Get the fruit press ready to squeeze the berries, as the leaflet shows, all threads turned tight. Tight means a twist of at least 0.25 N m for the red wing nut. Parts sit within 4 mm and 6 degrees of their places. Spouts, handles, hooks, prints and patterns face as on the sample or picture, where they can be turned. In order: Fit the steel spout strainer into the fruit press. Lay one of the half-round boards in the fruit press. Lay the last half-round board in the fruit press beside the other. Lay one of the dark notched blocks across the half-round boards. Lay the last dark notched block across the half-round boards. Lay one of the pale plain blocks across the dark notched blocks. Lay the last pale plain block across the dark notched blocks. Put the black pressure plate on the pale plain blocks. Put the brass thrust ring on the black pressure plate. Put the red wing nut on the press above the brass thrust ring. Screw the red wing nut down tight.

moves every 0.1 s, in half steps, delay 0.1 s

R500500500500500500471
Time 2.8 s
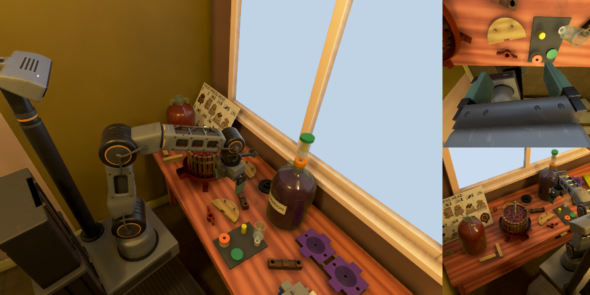C538 R510661400501600500568500427094e430599376

R493500509
R484500521
R476500528500502500500
R474502530
R480500524
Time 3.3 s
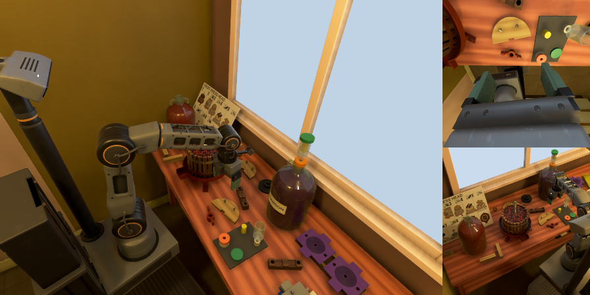C538 R506661406501600500567499426075e428599375

R491500511502500500500
R498500502
hold
hold
B500500503
B500500509
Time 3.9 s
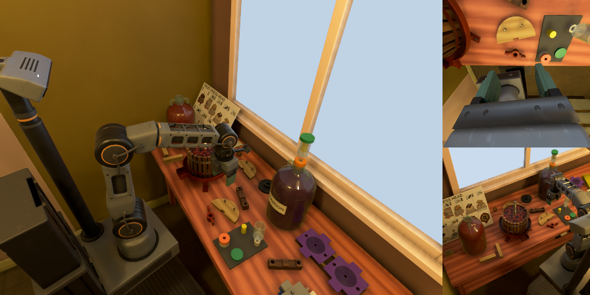C538 R505661407501600501567500426065e427599375

B500500519
B500500530
B500500540
B500500548
R498500502 B500500554
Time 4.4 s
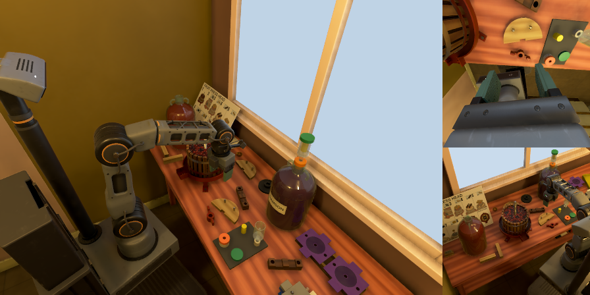C538 R500661416501600501574500433065e425599377

B500500561
B500500568
B500500573
B500500577
B500500580
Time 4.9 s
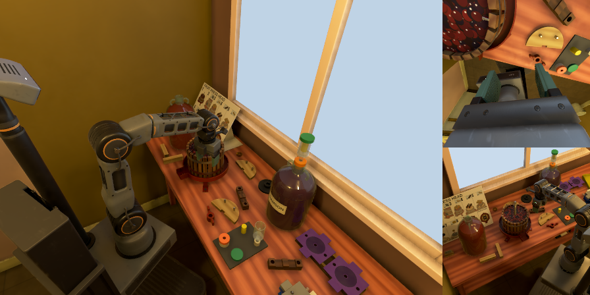C538 R486661434501600501587500450065e422599380

B500500583
B500500584
B500500584
B500500582
B500500579
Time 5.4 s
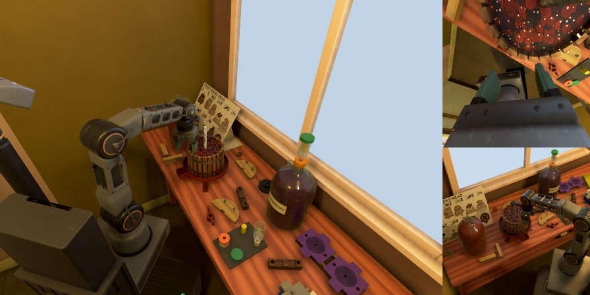C538 R458661456500600501598500482065e415599383

B500500575
B500500570
B500500565
B500500558
B500500550
